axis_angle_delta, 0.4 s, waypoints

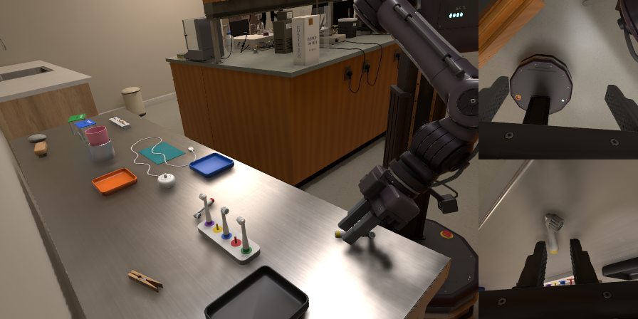R 605 -389 20, 1 -64 -77, 100 2 0, 26. L 504 -99 295, 0 0 -100, 0 -100 0, 110. Camera 1079 -501 417, -88 -14 -45, -10 99 -11

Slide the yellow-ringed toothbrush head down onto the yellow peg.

right position: -0.1 0.0 -0.6; rotation: -1.00 0.05 0.00 5.2; gripper: 0.0
left position: -0.1 -0.1 0.0; rotation: -0.59 -0.78 0.22 0.1
